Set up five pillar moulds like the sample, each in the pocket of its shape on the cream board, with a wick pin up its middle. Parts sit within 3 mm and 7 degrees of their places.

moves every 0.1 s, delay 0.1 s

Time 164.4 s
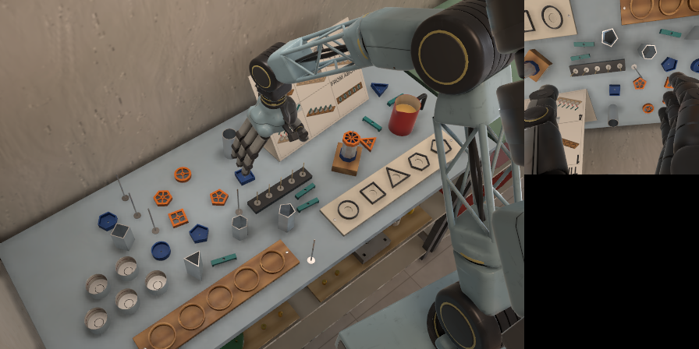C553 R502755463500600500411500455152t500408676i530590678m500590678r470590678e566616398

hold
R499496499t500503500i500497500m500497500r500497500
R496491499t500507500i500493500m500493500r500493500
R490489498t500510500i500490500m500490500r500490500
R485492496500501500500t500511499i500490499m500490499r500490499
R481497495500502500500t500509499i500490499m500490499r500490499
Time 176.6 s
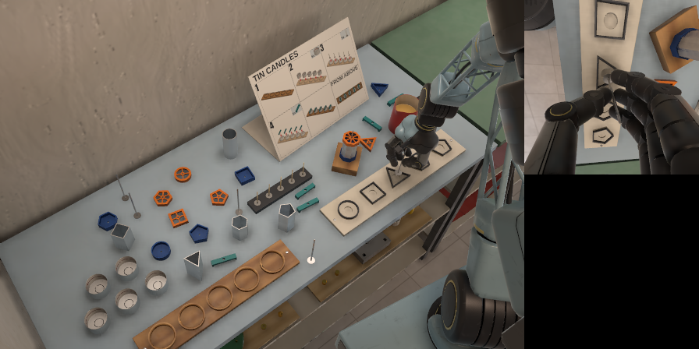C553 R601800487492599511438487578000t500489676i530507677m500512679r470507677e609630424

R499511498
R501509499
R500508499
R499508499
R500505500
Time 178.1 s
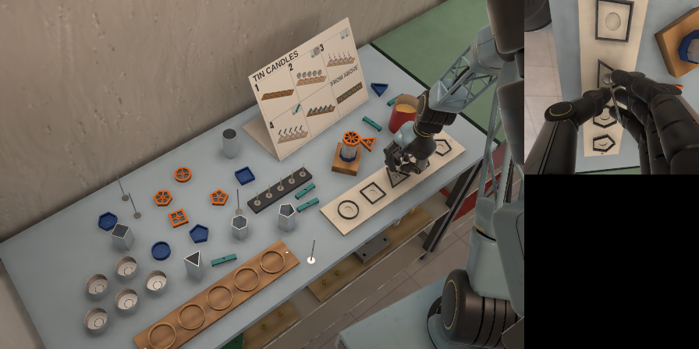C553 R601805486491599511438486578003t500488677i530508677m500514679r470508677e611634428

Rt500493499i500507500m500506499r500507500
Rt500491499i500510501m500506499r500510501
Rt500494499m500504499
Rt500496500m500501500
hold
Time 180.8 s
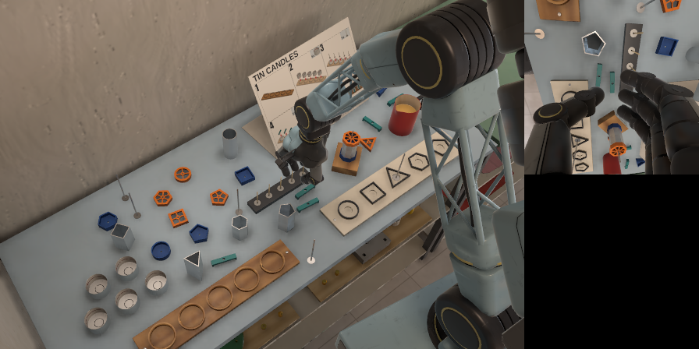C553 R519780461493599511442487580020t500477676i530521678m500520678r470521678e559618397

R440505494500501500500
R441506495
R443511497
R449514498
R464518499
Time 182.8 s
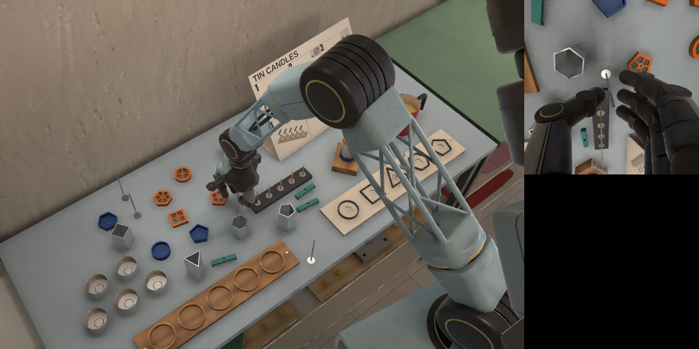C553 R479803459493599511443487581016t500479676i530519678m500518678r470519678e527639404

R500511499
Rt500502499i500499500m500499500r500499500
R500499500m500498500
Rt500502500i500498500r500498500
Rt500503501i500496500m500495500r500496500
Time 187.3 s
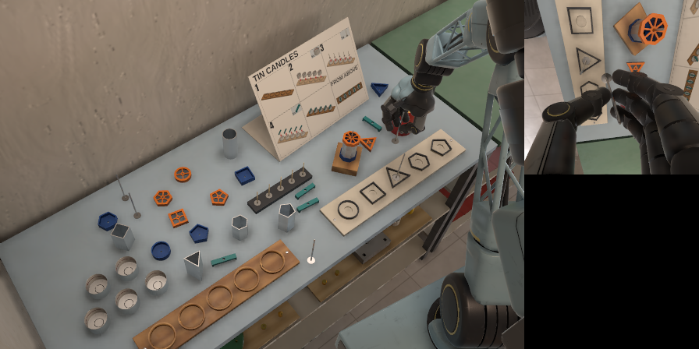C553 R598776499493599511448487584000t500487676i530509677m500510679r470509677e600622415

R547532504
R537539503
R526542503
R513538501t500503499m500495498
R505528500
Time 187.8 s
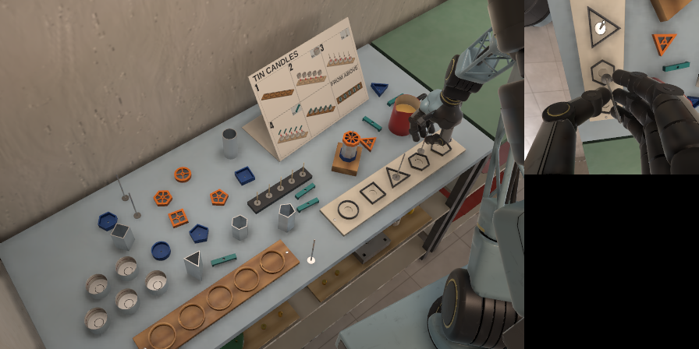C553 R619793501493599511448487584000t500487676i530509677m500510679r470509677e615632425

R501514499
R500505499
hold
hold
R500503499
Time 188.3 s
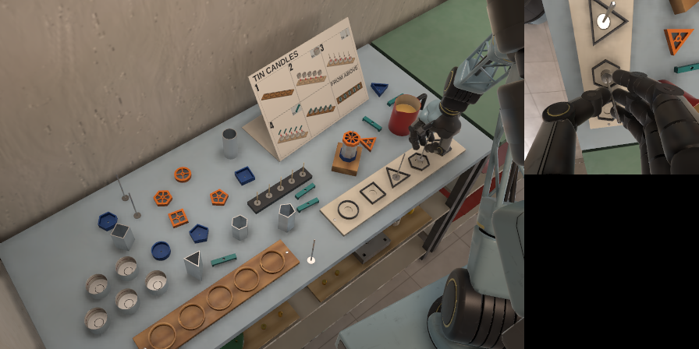C553 R621800501493599512448487584000t500487676i530509677m500510678r470509677e617637430

R500507499501500501500
R499510499
R500509500
R499508500
R500507500
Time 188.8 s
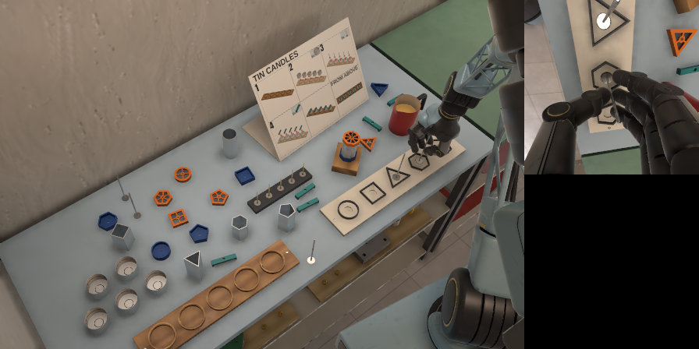C553 R620804501492599513448485584000t500487676i530509677m500510678r470509677e618638431

hold
R500501500
hold
hold
hold
Rt500501499m500497499
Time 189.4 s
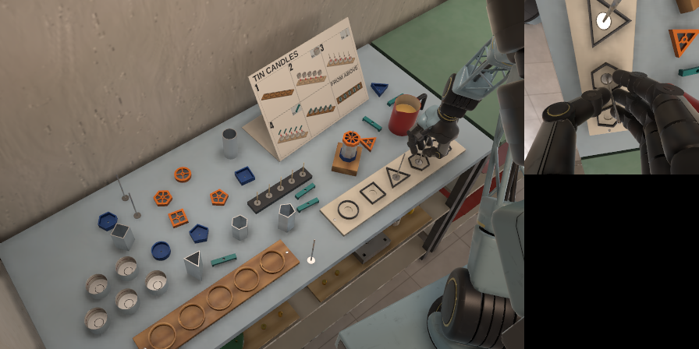C553 R620805501492599513448485584000t500487676i530509677m500510678r470509677e619640432

Rt500501500m500499500
Rt500499500i500501500m500501500r500501500
Rt500499500
Rt500499500i500502500m500501500r500502500
Rt500498500i500502500m500502500r500502500
Rt500495500i500506500m500505500r500506500
Rt500494500i500507501m500508500r500507501
hold
Ri500504501m500504500r500504501
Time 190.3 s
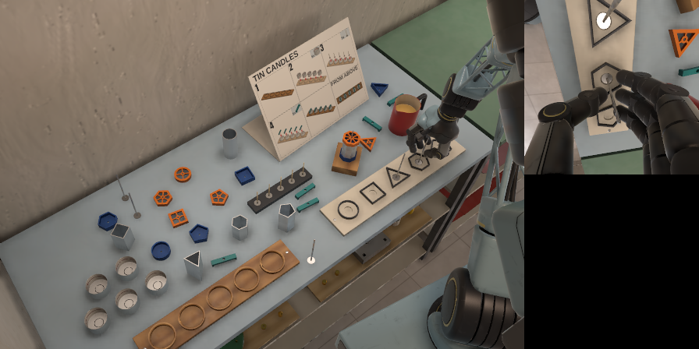C553 R620805501492599513448485584012t500481676i530516677m500517679r470516677e619640432

hold
Rm500500499
Rr500501500
Ri500501500
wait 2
R500491500t500498500i500502500m500502500r500502500
R500480500
R498465498
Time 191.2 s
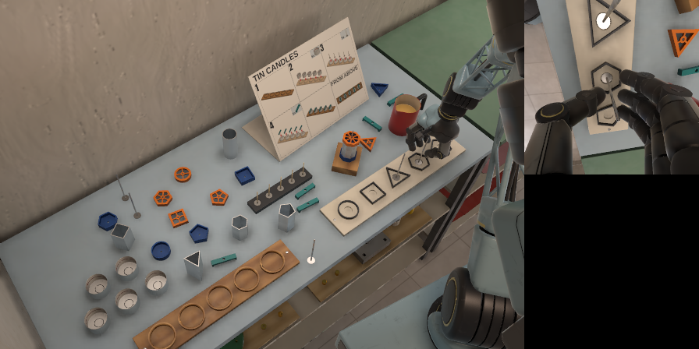C553 R620803502492599513448485584018t500479676i530520678m500520678r470519678e619639431

R494456494
R486452488
R478455480500501500500
R469464471499502500500
R464474466499504500500
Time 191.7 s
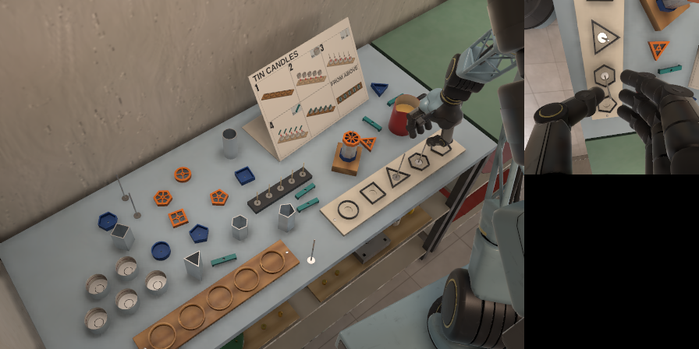C553 R614782495493599513449485585020t500477676i530521678m500521678r470520678e612625417

R460485463499505500500
R458493461499507500500
R458498461499508500500
R458500461499509500500
R458501461499509500500
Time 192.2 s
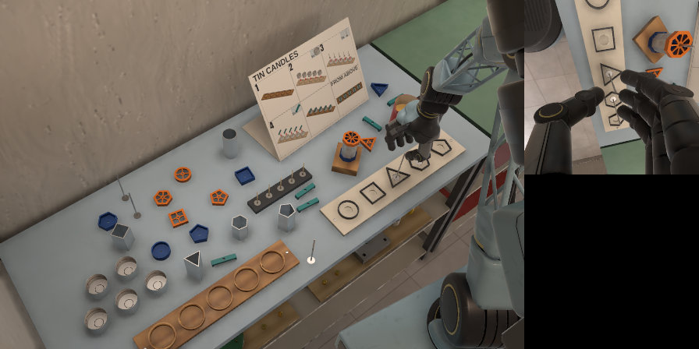C553 R594777477494599513459485590020t500477676i530521678m500521678r470520678e599614403

R457501460499510500500
R457502460499510500500
R458502460499511500500e481493480
R458502461499511500500e487494482
R458501461499510500500e488494482
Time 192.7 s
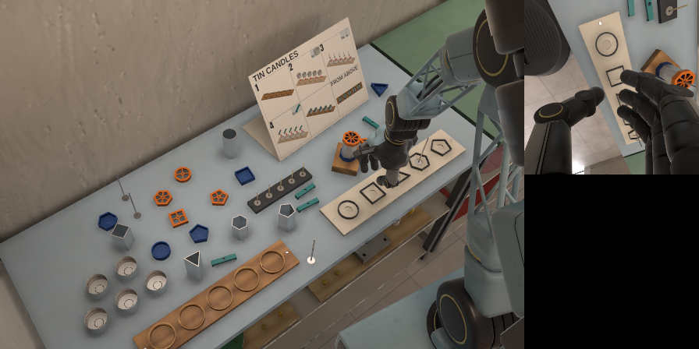C553 R572778457497599513476486596020t500477676i530521678m500521678r470520678e585609392

R457501461499510500500e486495483
R457502460499510500500e485496484
R458502460500509500500e485497486
R458503460500508501500e484498488
R458506460500507501500e483500491
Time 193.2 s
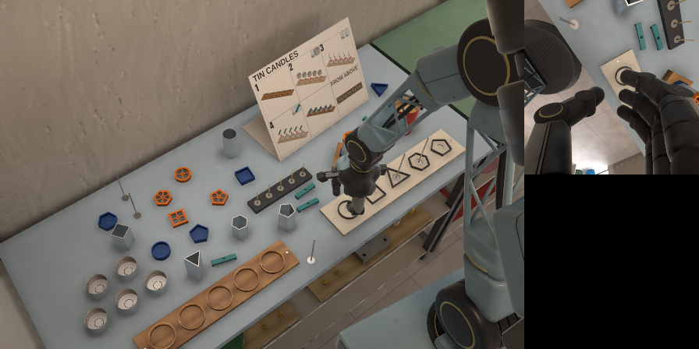C553 R550778437499599514491486599020t500477676i530521678m500521678r470520678e577607383

R458509461499506501500e481503495
R462514464499504500500e478506502
R466518469e474509508
R477521479500501500500e472511510
R489521489
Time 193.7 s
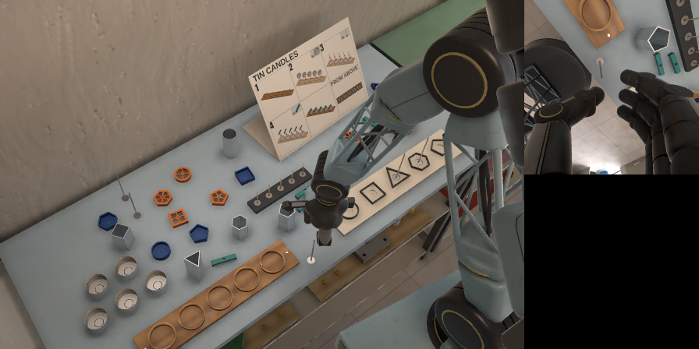C553 R531785420500599513498487599020t500477676i530521678m500521678r470520678e566609382

R497513497
R500505500
hold
hold
hold
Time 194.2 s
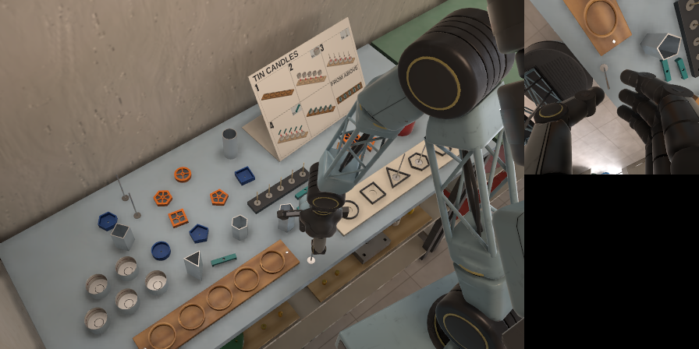C553 R530789418500599513499487599020t500477676i530521678m500521678r470520678e558612384

R500507500
R500515499t500502500i500499500m500499500r500499500
R500523499t500504500i500496500m500496500r500496500
R500526500t500503499i500499500m500499500r500499500
R502528500t500501500
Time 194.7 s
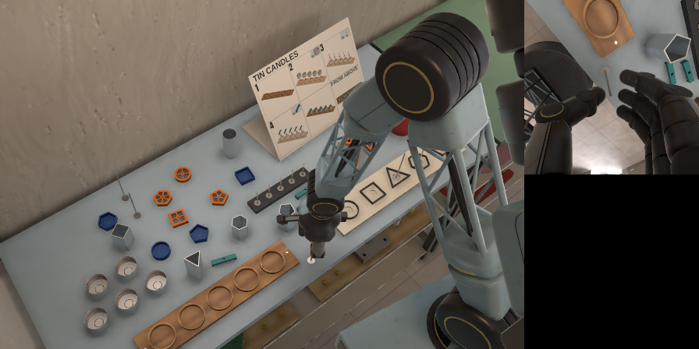C553 R529796418500599513499487599016t500479676i530519678m500519678r470519678e552615386

R501527500i500501500r500501500
R500524499t500503500i500498500m500498500r500498500
R500520499t500501500i500499500m500499500r500499500
R501512500
Rt500504499i500498500m500498500r500498500
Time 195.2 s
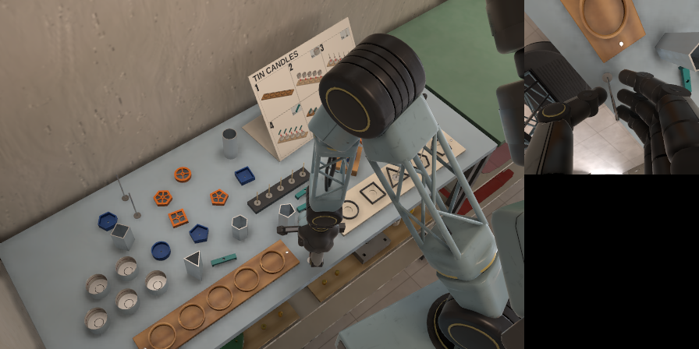C553 R530808418500599513499487599014t500481676i530518678m500518678r470518678e533625388

Rt500501500i500500501m500501500r500501500
Rt500503499i500499500m500499500r500499500
Rt500500501i500499500r500499500
Rt500503500i500495499m500496500r500495500
Rt500504501i500494500m500496500
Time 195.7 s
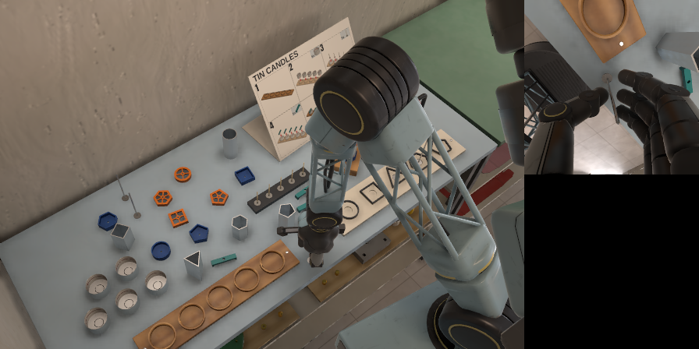C553 R530808418500599513499487599011t500483676i530517678m500517678r470517678e531627387

Rt500505500m500496500r500495500
Rt500505500i500495500m500495500r500495500
Rt500505500i500495500r500495500
Rt500501500i500495500m500499500r500495500
Rt500502499i500500499m500499499r500500499
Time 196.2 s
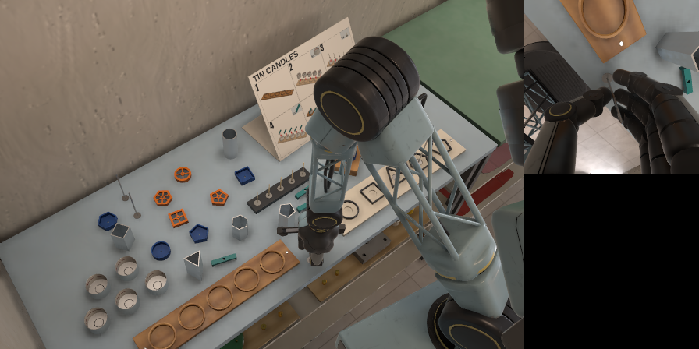C553 R530808418500599513499487599001t500489676i530509678m500513678r470510678e531627387

Rt500503498i500500499m500498499r500500499
hold
Rt500504499i500499500m500496499r500499500
hold
hold
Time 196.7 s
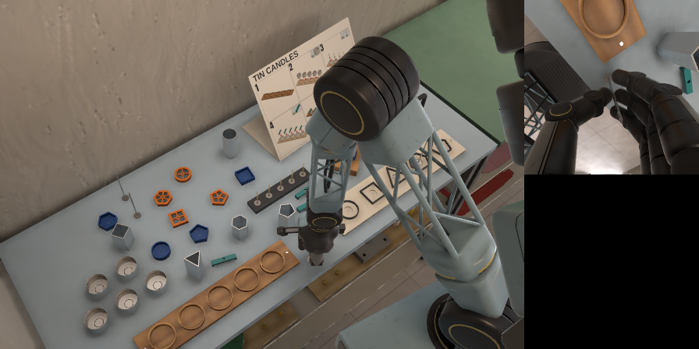C553 R530808418500599513499487599001t500490676i530508677m500513678r470509677e531627387

R501490500
R504480502m500495499
R512472507
R520471511
R524472514e552478505
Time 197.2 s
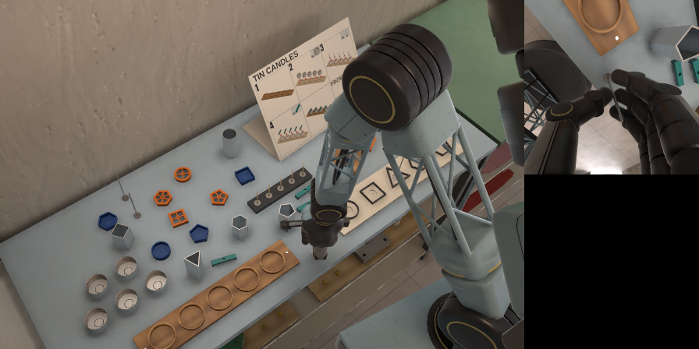C553 R533800419500599513499487599000t500490676i530508677m500513679r470508677e541621387

R529476516500499500500e548482504
R531480518e544486504
R532483520499498500500e542488504
R533484522499497500500e539490504
R534486522499497500500e537492503
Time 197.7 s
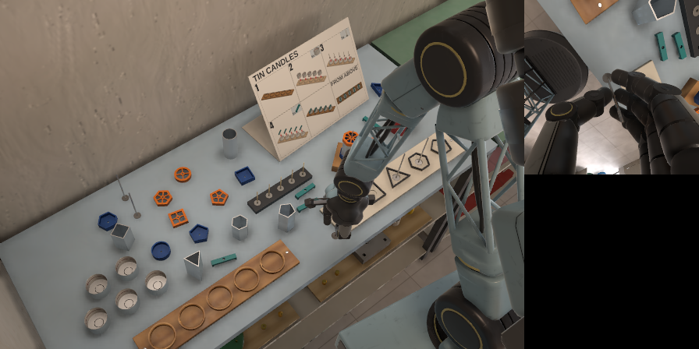C553 R548789428500599513497487599000t500490676i530508677m500513679r470508677e565612388

R535487524500497500500e534494502
R536488524500497500500e531495502
R536488526500496500500e529496502
R538489528500495500500e528498503
R541490531500494500500e526499503
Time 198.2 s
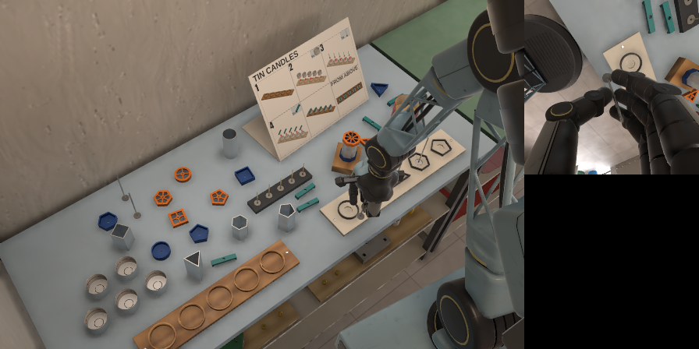C553 R566783440498599513491487599000t500490676i530508677m500513679r470508677e582608390

R544489534500494500500e524500504
R545489536500493499500e521501505
R545489538500493499500e519503507
R544489539500492500500e521504509
R543489539501492500500e524505511
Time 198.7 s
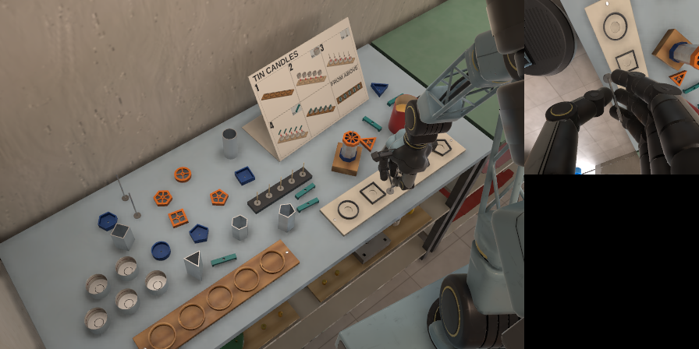C553 R588778457497599512480488597000t500490676i530508677m500513679r470508677e595609392

R543489540501493500500
R542489541501493499500
R541489543500493499500
R541490544500493500500i500499500m500494498
R541493545500494500500
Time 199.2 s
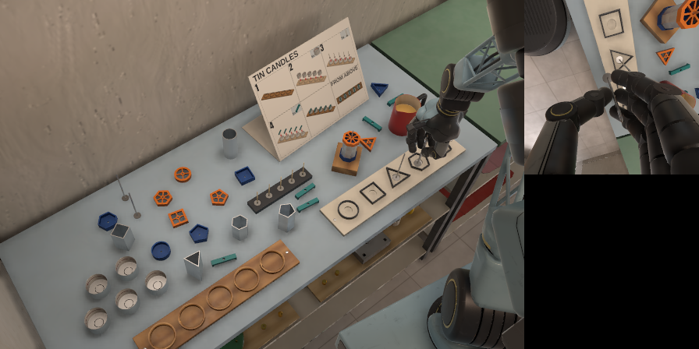C553 R609772478496599512467488594000t500490676i530507677m500513679r470508677e607612398

R540497545501494500500
R538501546501495500500
R536507546501496500500
R536515546501497500500
R532526542501498499500
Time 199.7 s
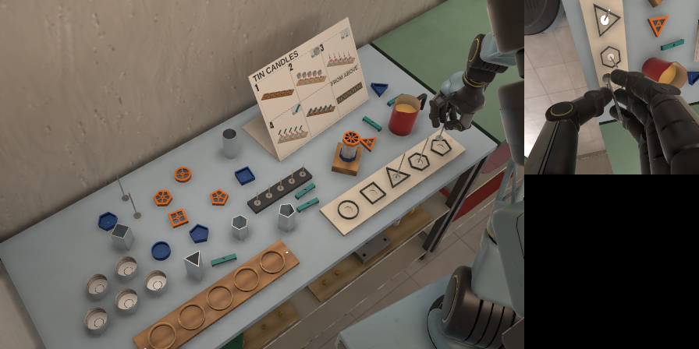C553 R629772501494599511459487590000t500490676i530507677m500513679r470508677e620621410

R527536537501499499500
R519545527501499499500
R513551518
R506547510
R502536504
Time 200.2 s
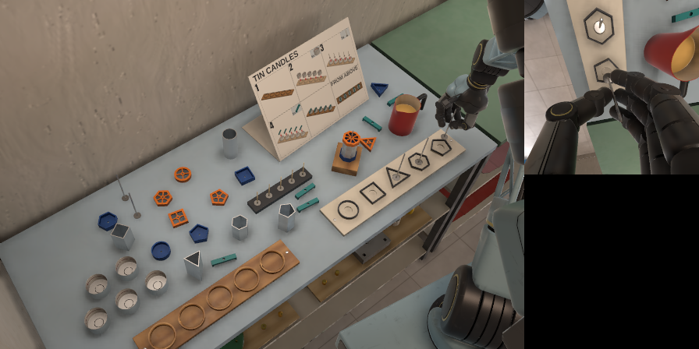C553 R641793515494599511457488589000t500490676i530507677m500513679r470508677e630639428

R499521500
hold
hold
R500499500
hold
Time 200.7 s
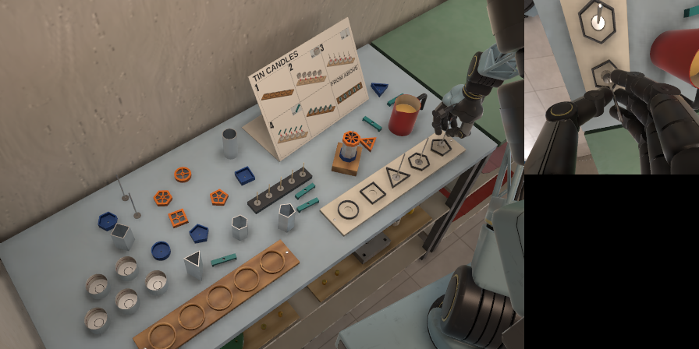C553 R641800516495599512457487589000t500490676i530507677m500513679r470508677e631645433

R500501500
R501504499501500501500
R501507498502500501500
R502508498502500501500
R500508499
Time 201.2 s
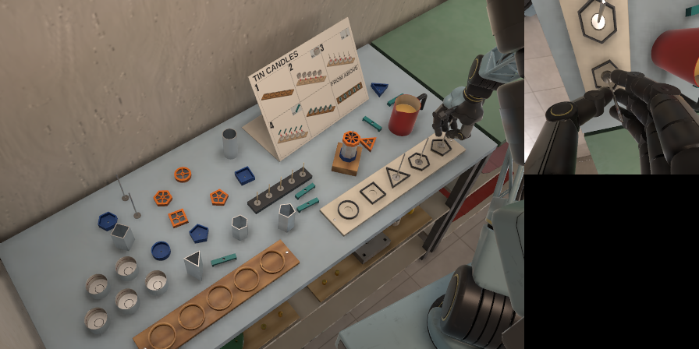C553 R641802516494599514457485589000t500490676i530507677m500513679r470508677e633646433

R500507499
R500507499
hold
hold
R500500500
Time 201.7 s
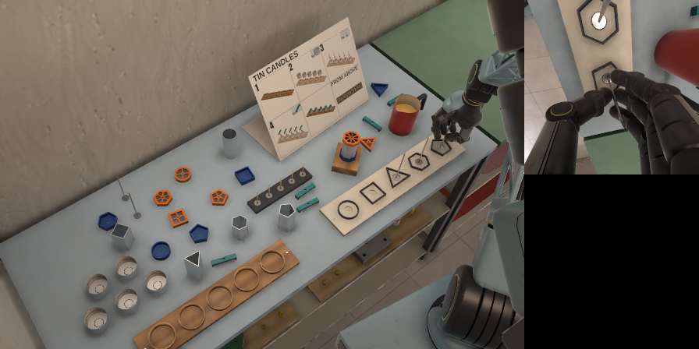C553 R641805515494599514457485589000t500490676i530507677m500513679r470508677e634648434

hold
Rt500503499
Rt500501500m500497499
Rt500499500m500501500
Ri500501500r500501500
Rt500499500m500501500
Rt500499500i500502500m500501500r500502500
Rt500498500i500503500m500502500r500503500
Rt500494499i500506500m500505499r500506500
Rt500491499i500510500m500507499r500509500
Rt500492500i500509501m500505500r500508501
